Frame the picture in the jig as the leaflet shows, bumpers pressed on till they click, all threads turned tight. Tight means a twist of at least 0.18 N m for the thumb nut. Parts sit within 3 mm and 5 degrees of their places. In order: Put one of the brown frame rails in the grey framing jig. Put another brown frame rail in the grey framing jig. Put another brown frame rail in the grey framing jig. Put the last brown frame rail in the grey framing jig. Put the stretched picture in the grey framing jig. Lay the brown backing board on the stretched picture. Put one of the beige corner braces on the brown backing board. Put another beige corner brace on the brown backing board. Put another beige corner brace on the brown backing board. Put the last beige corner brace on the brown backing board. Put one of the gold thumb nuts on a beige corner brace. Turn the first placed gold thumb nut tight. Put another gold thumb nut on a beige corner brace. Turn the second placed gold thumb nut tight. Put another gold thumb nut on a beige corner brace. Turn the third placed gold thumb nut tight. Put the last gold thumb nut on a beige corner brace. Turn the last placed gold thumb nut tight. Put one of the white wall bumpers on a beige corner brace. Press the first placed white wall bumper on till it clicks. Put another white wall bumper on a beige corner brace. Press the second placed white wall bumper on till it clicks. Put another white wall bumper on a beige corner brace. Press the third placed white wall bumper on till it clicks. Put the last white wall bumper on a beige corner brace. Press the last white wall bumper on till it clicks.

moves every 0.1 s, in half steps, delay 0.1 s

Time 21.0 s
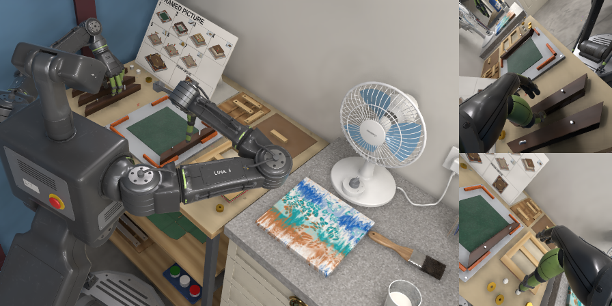C544 R502746527500600499552501585096t515488623i521606624m504606625r487607622l472604602e548713458 L418781614500600499427501569037t515479625i524427625m506427625r490460566l479461559e367740569

hold
hold
L504496495
hold
hold
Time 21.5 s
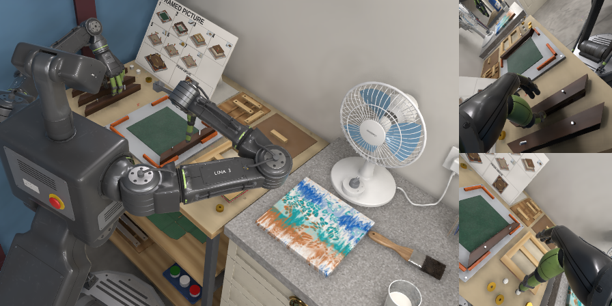C544 R502746527500600499552501585096t515488623i521606624m504606625r487607622l472604602e548713458 L418781614500600500427500569037t515479625i524427625m506427625r490460566l479461559e367740569

L500498497
hold
L500500497
L500508497499502502500
L500518497
L501528498
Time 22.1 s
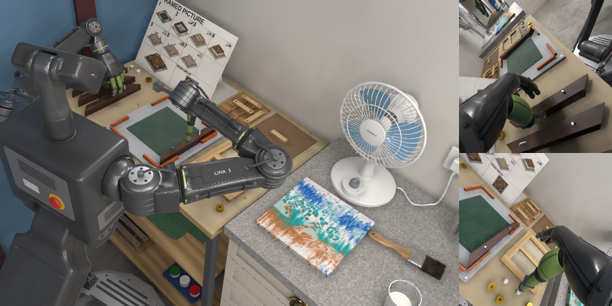C544 R502746527500600499552501585096t515488623i521606624m504606625r487607622l472604602e548713458 L418782614500600499428500569037t515479625i524427625m506427625r490460566l479461559e368740569

L498536499
L498530499
L498520499t500493500i500504500m500505500
L500512497
